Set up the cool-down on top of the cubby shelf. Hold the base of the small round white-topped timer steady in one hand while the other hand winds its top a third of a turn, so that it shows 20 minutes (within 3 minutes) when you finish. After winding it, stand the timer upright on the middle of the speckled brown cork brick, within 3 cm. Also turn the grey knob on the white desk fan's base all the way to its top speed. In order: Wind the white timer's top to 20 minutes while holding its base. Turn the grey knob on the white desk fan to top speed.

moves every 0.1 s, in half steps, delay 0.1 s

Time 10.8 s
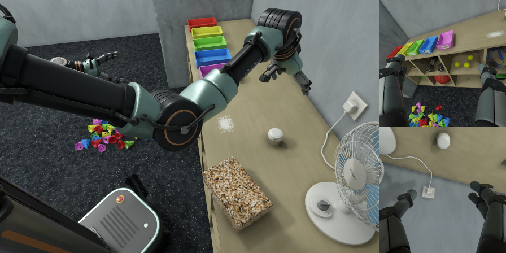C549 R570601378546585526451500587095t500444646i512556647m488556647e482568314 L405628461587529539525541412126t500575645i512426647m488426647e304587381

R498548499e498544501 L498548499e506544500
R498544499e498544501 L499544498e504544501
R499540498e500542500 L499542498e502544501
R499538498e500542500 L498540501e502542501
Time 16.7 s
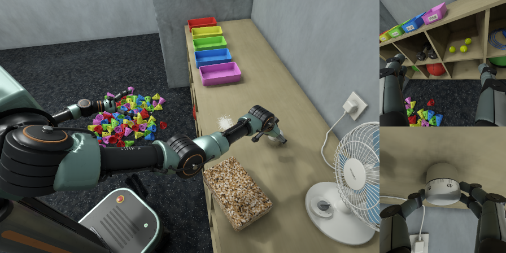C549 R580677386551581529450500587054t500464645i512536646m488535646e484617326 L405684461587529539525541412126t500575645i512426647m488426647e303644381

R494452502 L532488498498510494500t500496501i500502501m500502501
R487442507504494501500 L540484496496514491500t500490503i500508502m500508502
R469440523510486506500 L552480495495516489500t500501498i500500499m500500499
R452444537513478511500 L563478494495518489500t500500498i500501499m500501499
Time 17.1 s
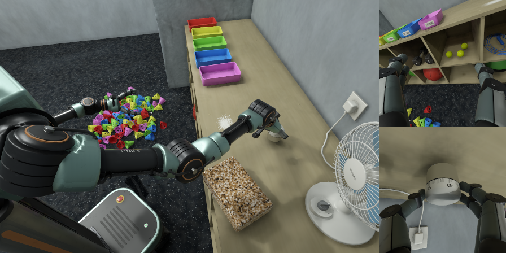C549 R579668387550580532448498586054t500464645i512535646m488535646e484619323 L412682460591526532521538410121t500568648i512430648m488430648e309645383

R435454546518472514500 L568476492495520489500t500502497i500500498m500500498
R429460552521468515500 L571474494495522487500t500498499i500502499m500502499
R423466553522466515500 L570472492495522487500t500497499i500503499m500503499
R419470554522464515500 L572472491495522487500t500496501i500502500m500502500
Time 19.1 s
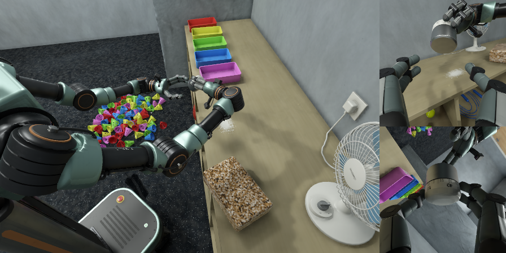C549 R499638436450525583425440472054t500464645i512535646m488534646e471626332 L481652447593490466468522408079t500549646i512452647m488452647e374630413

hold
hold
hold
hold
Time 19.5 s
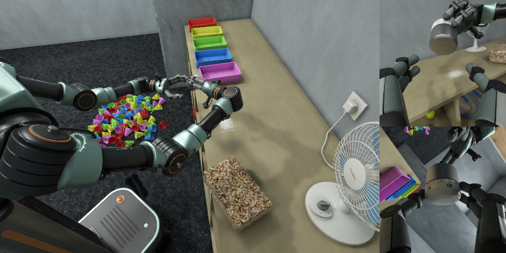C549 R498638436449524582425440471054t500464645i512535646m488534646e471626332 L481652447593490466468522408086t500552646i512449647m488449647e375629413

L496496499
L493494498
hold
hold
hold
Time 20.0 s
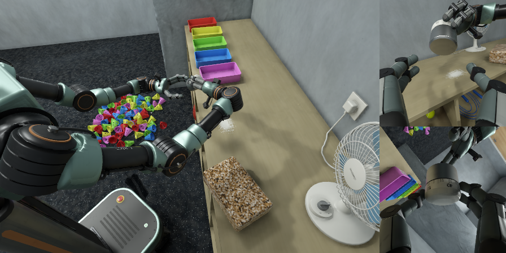C549 R499638436449524583425440471054t500464645i512535646m488534646e471626332 L481652446593490466468522408087t500552646i512449647m488449647e374630412

L505490495
L514482490t500499500
L523474484i500501500m500501500
L526468483t500497500i500503500m500503500
L526470483t500495500
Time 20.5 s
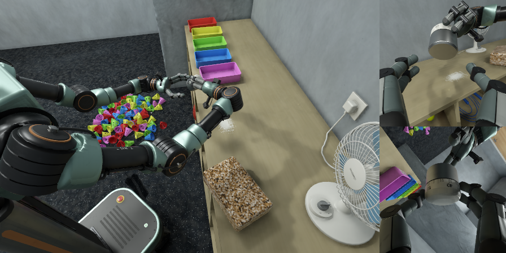C549 R499638436449524583425440471054t500464645i512535646m488534646e471626332 L484649445593490466468522408086t500552646i512449647m488449647e376630411

L526470483t500498500
L521474484t500499500
L513480488t500492500i500507500m500507500
Lt500500499i500501500m500501500
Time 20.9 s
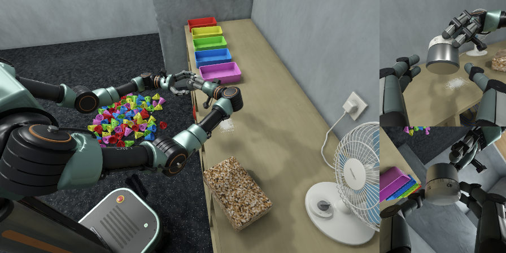C549 R499638436449524583425440471054t500464645i512535646m488534646e471626332 L490643441593490466468522408081t500549646i512451647m488451647e378630408

L499494498t500492500i500507500m500507500
Lt500503500i500499500m500499500
Lt500498500i500504500m500504500
Lt500496500i500504500m500504500
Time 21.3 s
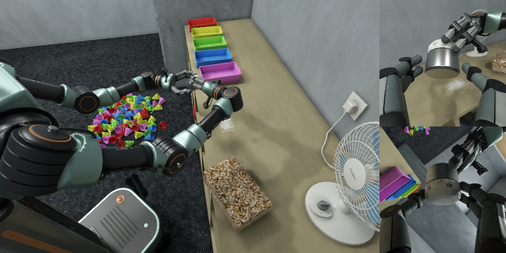C549 R499638436449524583425440471054t500464645i512535646m488534646e471626332 L491642441593490466468522408070t500543646i512456647m488456647e379629408

Lt500496500
Lt500495500i500505500m500505500
Lt500495500i500505500m500505500
Lt500495500i500505500m500505500
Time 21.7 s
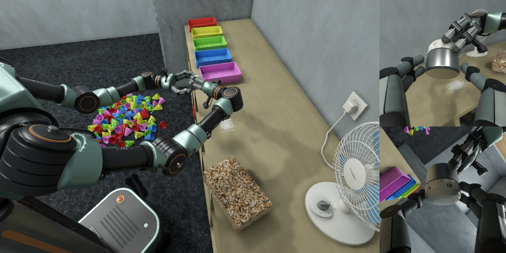C549 R499638436449524583425440471054t500464645i512535646m488534646e471626332 L491642441593490466468522408064t500541646i512460647m488460647e379629408

Lt500495500i500505500m500505500
Lt500501500i500505500m500500499
Lt500499499i500501499m500501499
Lt500491499i500505499m500506499
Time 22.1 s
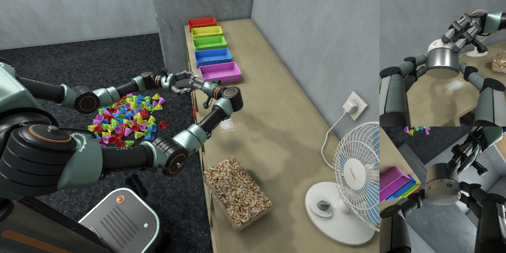C549 R499638436449524583425440471054t500464645i512535646m488534646e471626332 L491642441593490466468522408058t500538646i512464647m488463647e379629408

Lt500483497i500511498m500512499
Lt500478495i500516497m500517497
hold
Lt500479495i500516497m500517497
Lt500479495
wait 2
R497496497495504503500
R495496497487512507500
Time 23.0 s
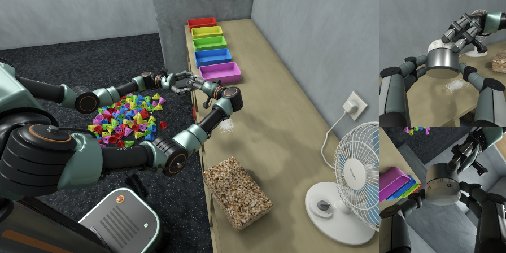C549 R499638436449524583425440471054t500463645i512535646m488534646e471626332 L491642441593490466468522408054t500536645i512466647m488464647e379629408

R495494497480520511500
R495494497475524515500
R493492498468530519500
R494492500464534520500
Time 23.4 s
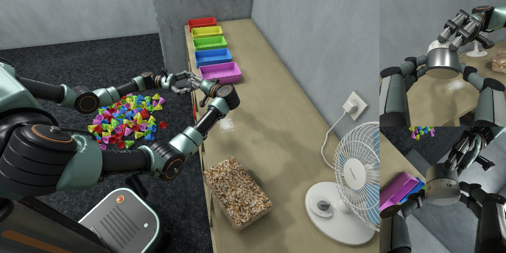C549 R498638436458532585428432489054t500463645i512535646m488534646e468630330 L491642441593490465468522408054t500536645i512466647m488464647e379629408

R494492500462536520500
R494494500464536520500
R496492499462536522500
R496492499462536522500
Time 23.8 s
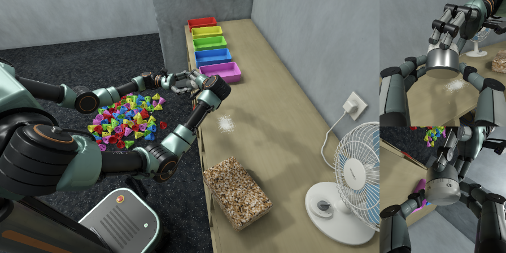C549 R498637436474550583441424527054t500463645i512535646m488534646e462633331 L491642441593490465468522408054t500536645i512466647m488464647e379629408

R496492501462536520500
R494492502464536520500
R496492501464536522500
R496492501462536522500
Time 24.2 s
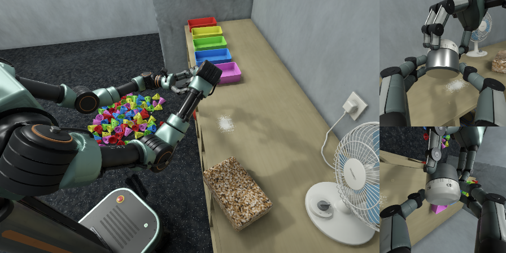C549 R498637436486568572466429561054t500463645i512535646m488534647e459630339 L491642441593490465468522408054t500536645i512466647m488464647e379629408

R496492501462534520500
R497492503462534520500
R497494503462536520500
R499494502462536520500
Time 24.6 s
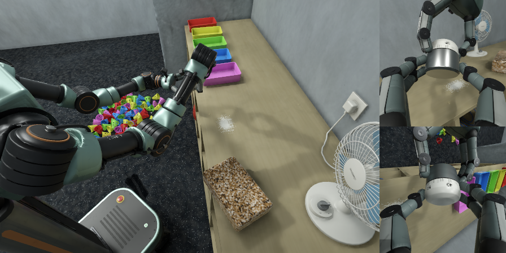C549 R498637437490584553496446584054t500463645i512535646m488534647e459622349 L491642441593490465468522408054t500536645i512466647m488464647e379629408

R499494502464536520500
R501494502464536520500
R501496502466532519500
R500498500469528516500
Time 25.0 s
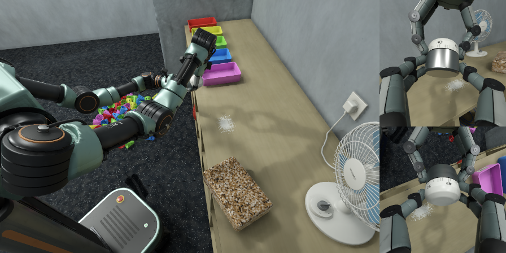C549 R498636437487594532526472592054t500463645i512534646m488534647e462609358 L491643441593490466468521407055t500536645i512464647m488463647e379629408

R499498498474524511500i500487499m500485497
R501500498481518507500
R501502496489508505500
Ri500489499m500486497
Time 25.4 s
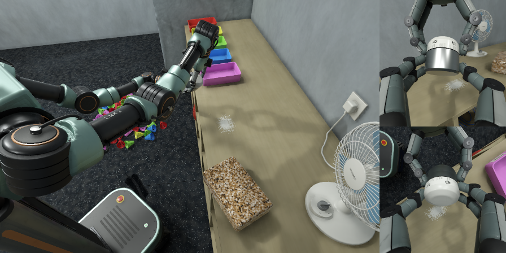C549 R498636438482597519544491589054t500462646i512532645m488533646e465597362 L491643441594490466468519407056t500536645i512463647m488463647e379629408

hold
hold
Lt500490498i500510498m500509499
Lt500501500i500500501m500501500
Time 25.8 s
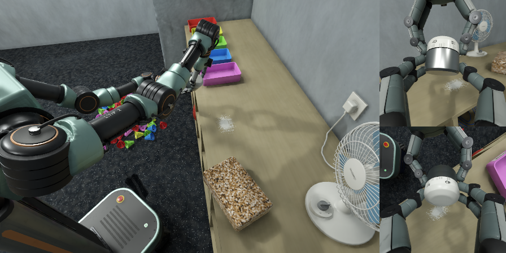C549 R498635438481597518544492589054t500462646i512532645m488533646e465596362 L491643441594491466468519407056t500536645i512462647m488463647e379629408

Lt500502500i500499500m500499500
Ri500486498 Lt500502500i500496500m500497500
R497498497498500501500 Lt500503500i500495500m500496500
Lt500508500i500492500m500492500
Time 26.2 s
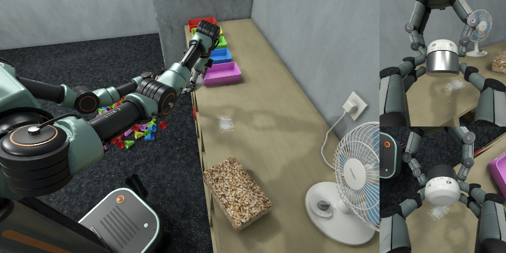C549 R498636437481597517545493589054t500463645i512534646m488534646e465595362 L491642441593490466468521408061t500539645i512461647m488461647e379630408

Lt500509500
Lt500506500i500496499
hold
hold
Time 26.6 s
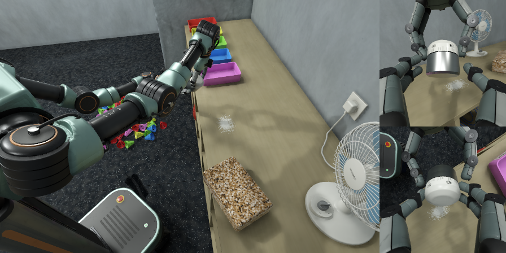C549 R498636437481597516545494589054t500463645i512534646m488534646e466594362 L491642441593490466468522408076t500547646i512454647m488454647e379629408

R504490493 L494502500t500505500i500495500m500495500
R515480488 L485510506
R531478475505500495500 L474520511t500506500i500493500m500494500
R543486460511500487500 L466528513t500504500i500496500
R551500443516498481500 L464530513
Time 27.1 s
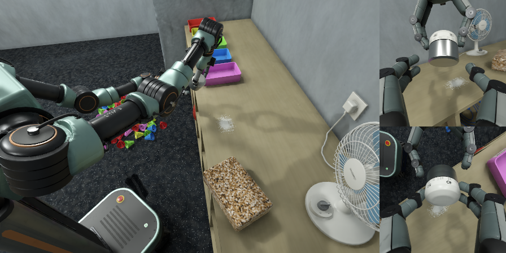C549 R502634435483597517545492589054t500463645i512534646m488534646e467595361 L488645443593490466468522408085t500551646i512450647m488450647e378630409

R550514431516496475500 L470522512
R550522421513496472500 L477514508
R545524412510496468500 L487508505
R539520405508494469500
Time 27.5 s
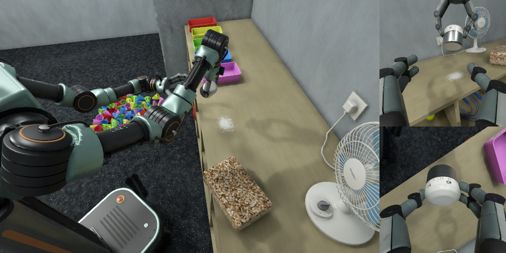C549 R513636421499596528540475588054t500463645i512534646m488534646e467615350 L482651446593490466468522408089t500554646i512448647m488448647e374630411

R533518398505494470500
R528514393501494471500
R521512391497494474500
R518508394493496475500
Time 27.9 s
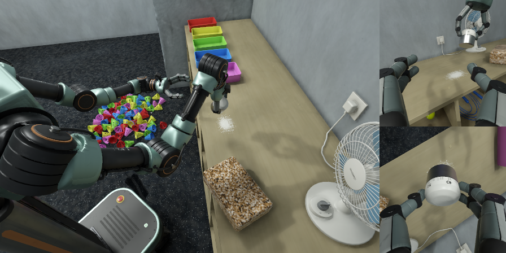C549 R521641399520593532528463589054t500463645i512534646m488534646e466631331 L482651446593490466468522408089t500554646i512448647m488448647e375630412

R515506393490496476500
R511504394486496479500
R509500392484498479500
R505498391482498480500
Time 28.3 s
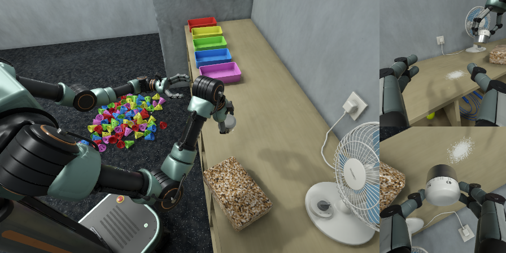C549 R525643376536590527519465592054t500463645i512534646m488534646e467638308 L482651446593490466468522408089t500554646i512448647m488448647e375630412

R503498392480498480500
R500498390477500481500
R498496389473502484500
R495494394471502485500
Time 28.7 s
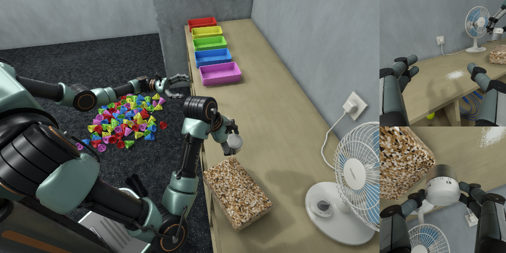C549 R526643352549586514513477596054t500463645i512534646m488534646e471635282 L482651446593490466468522408089t500554646i512448647m488448647e375630412

R495496402472502487500
R492500415474504488500
R493510442483504492500
R495518464491502496500 L496498499
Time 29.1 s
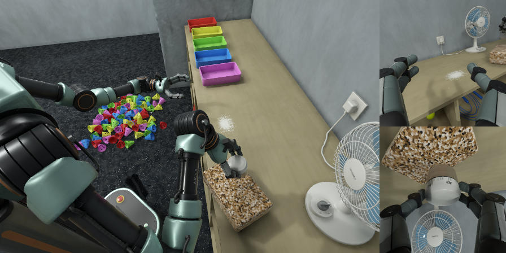C549 R525643330557582496513496599054t500463645i512534646m488534646e475621259 L482651446593490466468522408089t500554646i512448647m488448647e375630412

R495512483
hold
hold
hold
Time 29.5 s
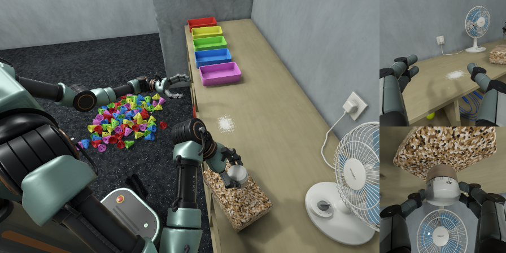C549 R524646326559581492514500599054t500463645i512534646m488534646e476616254 L482651446593490466468522408089t500554646i512448647m488448647e375630412

hold
R498506501502502501500
R498518501505504503500
R498530501505506505500
R498536501505508505500
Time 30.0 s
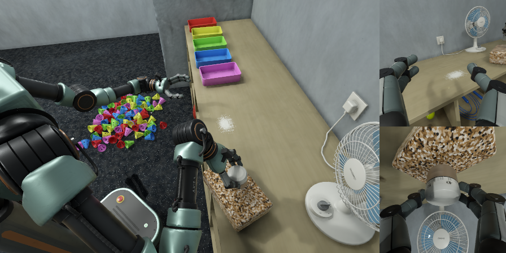C549 R524648326557582492516498599054t500463645i512534646m488534646e475617254 L482651446593490466468522408089t500554646i512448647m488448647e375630412

R498534501505506503500
R498528501502502501500
R498520501
R498514499
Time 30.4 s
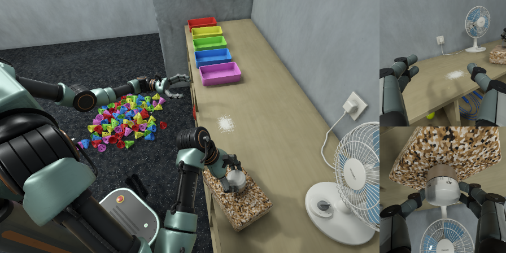C549 R524656326555583493520496598054t500463645i512534646m488534646e470623255 L482651446593490466468522408089t500554646i512448647m488448647e375630412

R496506499
R496504499t500516497i500489499m500488498
Rt500505500i500496500m500496500
Rt500499500i500501500m500501500
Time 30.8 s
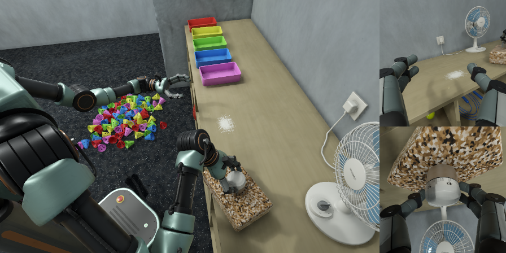C549 R524658326555583493519496598054t500463645i512535646m488535647e469624256 L481651446593490466468522408089t500554646i512448647m488448647e375630412

Rt500497500i500502500m500501500
Rt500496500i500503500m500502499
Rt500496500i500504500m500503500
Rt500492500i500509500m500510499
